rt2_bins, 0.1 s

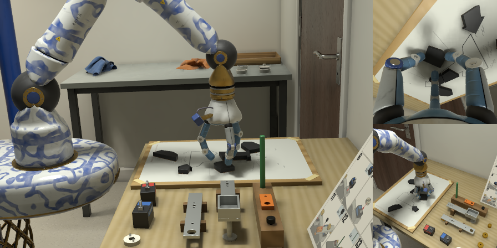R 504 34 36, -1 1 -100, -31 95 1, 47, tips 0 -32 147, 27 16 147, -27 15 146. Base. Camera 495 -1090 454, -7 96 -28, 100 6 -5

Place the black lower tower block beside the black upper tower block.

0 128 128 127 128 128 128 159 128 124 128 131 131 128 124 131 128 128 128 128
